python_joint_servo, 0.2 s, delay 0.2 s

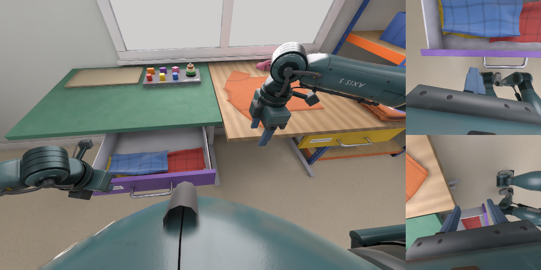R joints 87 54 -83 119 -89 95 -25, 395 -205 905, 1 0 -100, -100 -1 -1, 60. L joints 60 76 -84 138 -122 73 54, 324 264 785, 20 -4 -98, -20 -98 -1, 0. Torso joints 319. Base. Head -6 49. Camera 107 -8 1244, 66 -7 -75, -10 -100 0
right.servo_j([1.527, 0.940, -1.456, 2.074, -1.562, 1.651, -0.443])
right.gripper.move(0.060)
left.servo_j([1.055, 1.327, -1.473, 2.401, -2.127, 1.273, 0.938])
left.gripper.move(0.000)
torso.move(0.319)
base.move(0.000, 0.000, 0.000)
head.move(-0.100, 0.849)

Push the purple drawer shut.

left.servo_j([0.912, 1.324, -1.548, 2.370, -2.416, 1.095, 0.977])
